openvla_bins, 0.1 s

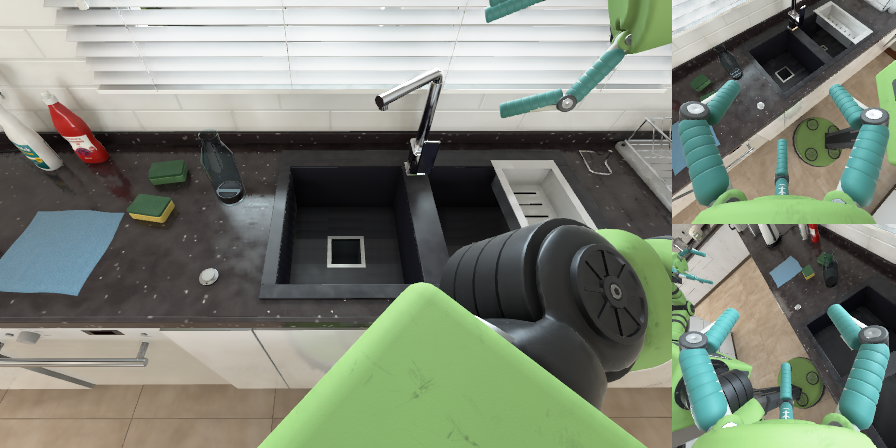R 137 -158 273, -88 13 46, 17 -81 55, 102. L -308 11 199, 52 -19 83, 85 3 -53, 102. Camera 1547, 0 -61 -79

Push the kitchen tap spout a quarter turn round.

128 128 128 128 128 128 255 128 128 128 128 128 128 255
